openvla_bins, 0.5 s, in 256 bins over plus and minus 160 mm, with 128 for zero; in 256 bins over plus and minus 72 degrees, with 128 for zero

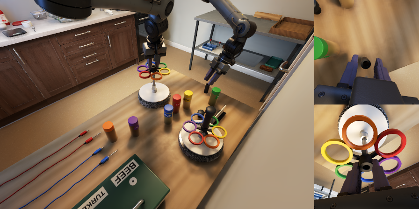R -19 -192 721, -8 47 88, -96 21 -20, 26. L 294 -136 835, -39 73 56, -27 -67 69, 36. Base. Camera 579, -1 -71 -70

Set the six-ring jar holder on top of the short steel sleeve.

129 173 172 128 128 128 0 127 141 141 128 128 128 97 128 128 128
